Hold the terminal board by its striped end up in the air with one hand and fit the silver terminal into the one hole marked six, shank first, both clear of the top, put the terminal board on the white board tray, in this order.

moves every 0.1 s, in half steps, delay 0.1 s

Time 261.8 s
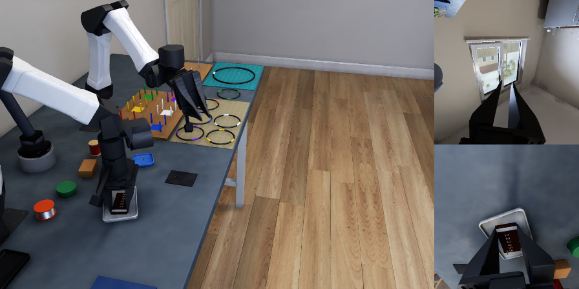C532 R438671443498599510400499494038 L492619476540493409589478540020

R501498502500500500500
R504478500502500499500
R508452499503500497500
R511428500
R511412500
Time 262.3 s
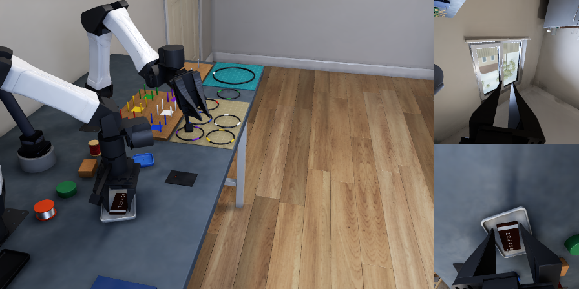C532 R438667442497599510400498493050 L492619476540493409589478540020

R506412500
R501424497
R499438496
R498448494
R500462496
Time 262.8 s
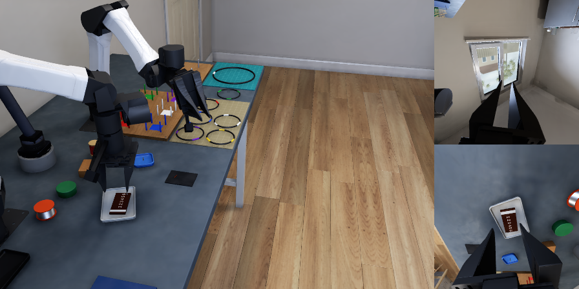C532 R439652442498599510400499493050 L492619476540493409589478540020

hold
hold
hold
hold
hold
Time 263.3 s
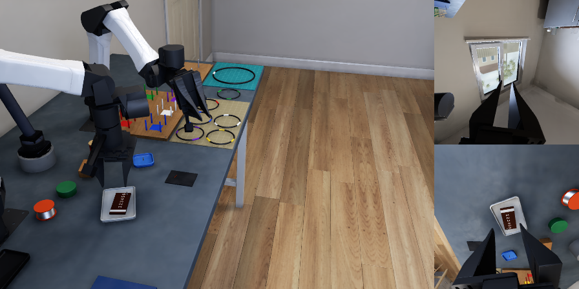C532 R438649441498599510400499493050 L492619476540493409589478540020

hold
hold
hold
hold
hold
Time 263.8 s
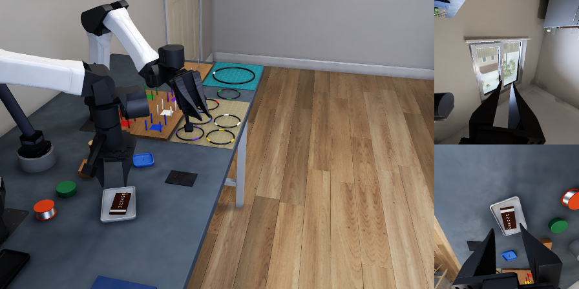C532 R438649441498599510400499493050 L492619476540493409589478540020

hold
hold
hold
hold
hold
R503488501
done
